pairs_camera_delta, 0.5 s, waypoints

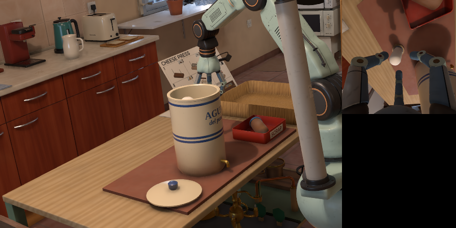R 150 -84 2033, 10 89 44, -3 44 -90, 54, tips 0 -35 146, 31 18 146, -30 17 147. Base. Camera 814, -13 -94 -32

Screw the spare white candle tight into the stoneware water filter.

position x=-51 y=+21 z=+9 rotation rx=-6.9 ry=-1.8 rz=-2.3 grip=+1 thumb thumb_x=+0 thumb_y=+0 thumb_z=+0 index index_x=+0 index_y=+0 index_z=+0 middle middle_x=-1 middle_y=+0 middle_z=+0 | base forward=-1 left=+0 turn_left=+0.0
